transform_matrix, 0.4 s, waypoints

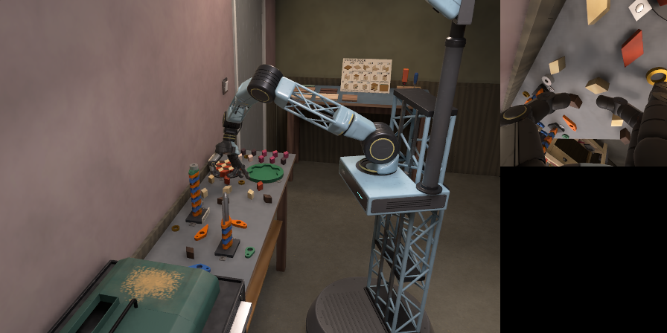R 669 -377 86, 21 37 -90, -86 -37 -35, 41, tips 0 -34 158, 30 122 160, 0 31 160, -30 125 157. Base. Camera 708 1483 1017, -8 -90 -43, -99 10 -2
matrix: 0.461 -0.862 0.214 0.669 -0.855 -0.365 0.369 -0.377 -0.240 -0.353 -0.905 0.086; gripper: 0.041; thumb: 0.000 -0.034 0.158; index: 0.030 0.122 0.160; middle: 0.000 0.031 0.160; ring: -0.030 0.125 0.157
base: 0.000 0.000 0.000

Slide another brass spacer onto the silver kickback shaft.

matrix: 0.468 -0.866 0.175 0.658 -0.858 -0.398 0.326 -0.384 -0.212 -0.303 -0.929 0.081; thumb: 0.000 -0.033 0.158; index: 0.030 0.124 0.157
